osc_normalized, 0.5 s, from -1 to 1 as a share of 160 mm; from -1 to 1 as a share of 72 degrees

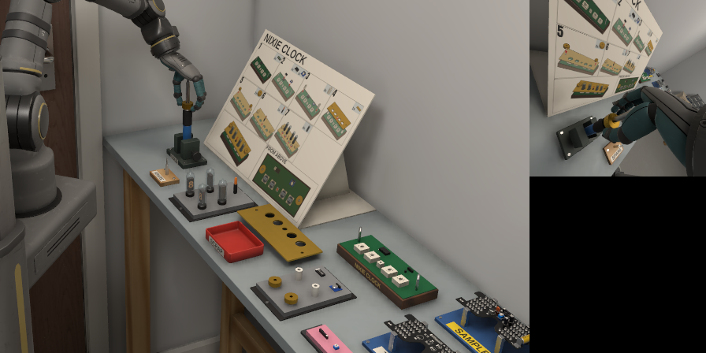R 463 -184 936, 0 0 -100, -34 -94 0, 29, tips 12 19 105, 20 60 105, 5 61 105. Camera -1170 -741 1659, 87 20 -46, 25 -97 6

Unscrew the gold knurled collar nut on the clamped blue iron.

[0.000, 0.000, 0.000, 0.000, 0.000, 0.000, 0.53, 0.005, 0.015, 0.005, -0.005, -0.046, 0.001, 0.000, -0.051, 0.000]
